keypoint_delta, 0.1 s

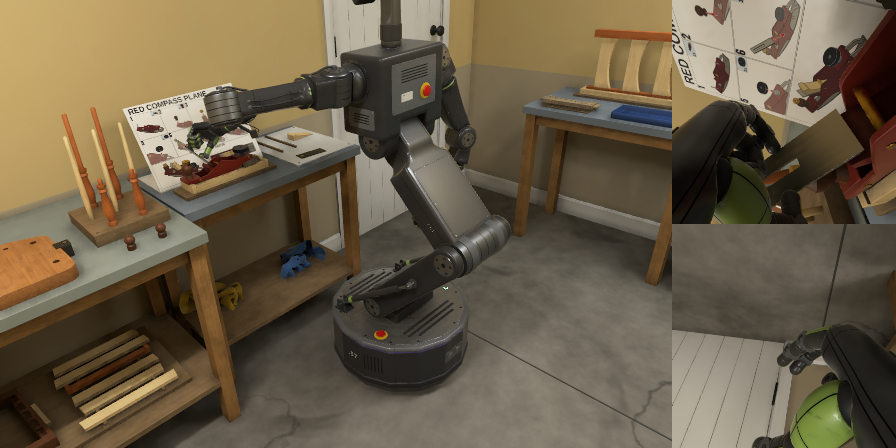R 302 1009 1934, -11 -4 99, -20 98 2, 70, tips 15 5 124, 24 89 125, 6 90 126, -10 40 66, -22 39 60. L -499 558 1550, -56 65 -52, 73 9 -68, 23, tips 17 -21 106, 16 -73 107, 6 -44 70, -10 -41 62, -22 -40 56. Base. Camera 1443, -3 48 88, 100 7 0

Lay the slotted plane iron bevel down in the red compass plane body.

R500500500499504500501496500t500500500i500500500m500500500r500500500l500500500 L502504501488498512510501491t500497500i501503500m500500500r499500500l500501500 B500500500
